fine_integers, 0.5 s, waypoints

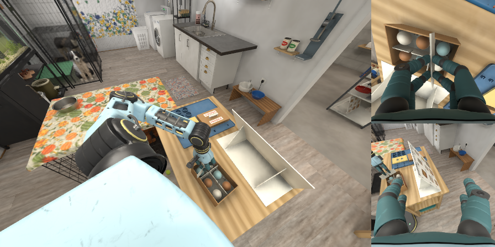R 477 -286 392, 47 73 -49, 84 -55 -2, 112, tips 19 -66 131, 19 66 131, -19 66 131, -19 -66 131. L 321 192 134, 8 -19 -98, -12 97 -20, 0, tips 19 5 129, 19 -11 131, -19 -10 131, -19 6 130. Base. Head 52 49. Camera 101 61 707, 41 52 -75, 78 -62 0
47655,-28592,39158,-20765,-11139,-12002,11170,1857,-6586,13115,1857,6572,13120,-1857,6572,13121,-1857,-6570,13121,32087,19168,13410,-1949,30503,-3065,0,1854,471,12907,1857,-1060,13130,-1857,-1010,13102,-1857,568,12981,0,0,0,8994,8515

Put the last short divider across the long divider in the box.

47663,-28718,39124,-20752,-11136,-12004,11170,1858,-6583,13116,1857,6568,13122,-1857,6568,13122,-1857,-6567,13122,33697,10408,12877,1508,32116,-355,55,1854,88,12708,1857,-605,12968,-1857,-611,12948,-1857,152,12812,2,-2,3,8989,8516
